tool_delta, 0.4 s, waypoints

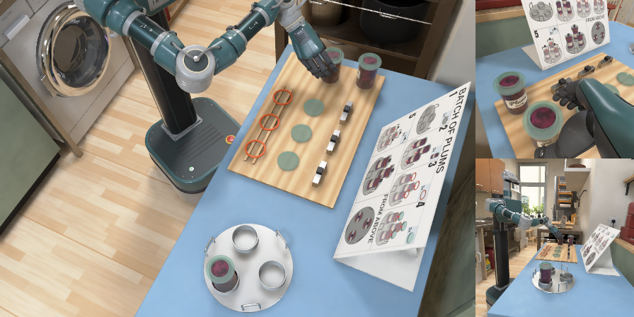R 167 949 902, 53 84 11, 19 1 -98, 79, tips 15 0 125, 21 93 126, 3 94 126, -12 93 122, -28 95 107. Camera 1052, -9 85 52, 99 10 0

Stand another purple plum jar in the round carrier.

R500500521500500500501t500500500i500501500m500500500r500499500l500500500
